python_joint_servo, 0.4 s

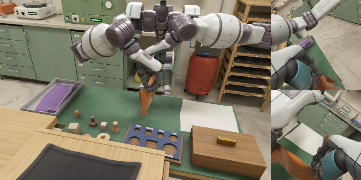R joints 112 28 -54 84 94 -87 -32, 807 -17 162, 0 -1 -100, 8 100 -1, 0, tips 22 53 151, 32 69 153, 6 64 151. L joints 133 40 -85 107 115 -65 -30, 655 -6 163, 1 1 -100, 9 100 1, 0, tips 21 -53 150, 33 -68 153, 5 -68 153. Torso joints 273. Camera 1501 22 576, -84 -11 -53, -15 99 3
right.servo_j([1.961, 0.483, -0.942, 1.473, 1.637, -1.512, -0.562])
right.gripper.move(0.000)
right.move_thumb(0.022, 0.053, 0.151)
right.move_index(0.032, 0.069, 0.153)
right.move_middle(0.006, 0.064, 0.151)
left.servo_j([2.326, 0.706, -1.490, 1.872, 2.005, -1.135, -0.530])
left.gripper.move(0.000)
left.move_thumb(0.021, -0.053, 0.150)
left.move_index(0.033, -0.068, 0.153)
left.move_middle(0.005, -0.068, 0.153)
torso.move(0.273)

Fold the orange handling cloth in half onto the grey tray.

right.servo_j([1.972, 0.488, -0.952, 1.470, 1.649, -1.510, -0.562])
right.move_thumb(0.026, 0.081, 0.137)
right.move_index(0.029, 0.049, 0.145)
right.move_middle(0.006, 0.060, 0.149)
left.servo_j([2.343, 0.703, -1.505, 1.870, 2.017, -1.127, -0.532])
left.move_thumb(0.026, -0.081, 0.137)
left.move_index(0.029, -0.049, 0.145)
left.move_middle(0.007, -0.060, 0.149)
torso.move(0.272)
